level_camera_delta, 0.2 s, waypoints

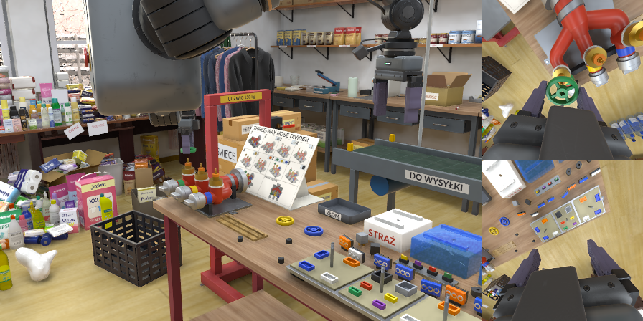R 333 154 967, 0 100 0, 34 0 -94, 94. L -215 397 1709, 0 100 0, -9 0 -100, 60. Base. Camera 606, 0 25 97, 100 2 0

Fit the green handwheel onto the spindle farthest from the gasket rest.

R500500500500500500500 L496511502500500500490 B500500500
